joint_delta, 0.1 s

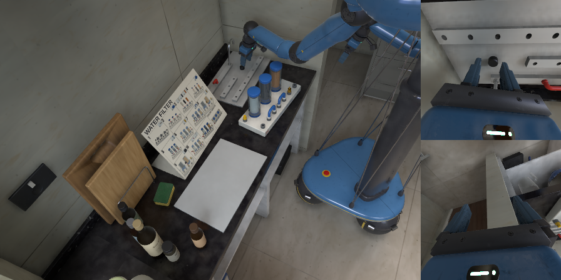R joints -26 -17 127 0 -92 0, 356 -82 868, 27 13 -95, -43 90 0, 94. L joints 12 31 62 -2 -81 12, 648 342 835, 19 8 -98, -41 91 0, 43. Torso joints 705. Base. Camera -616 1003 1988, 59 -17 -79, -43 -89 -13

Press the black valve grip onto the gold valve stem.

L512551389505558483500 B500500500
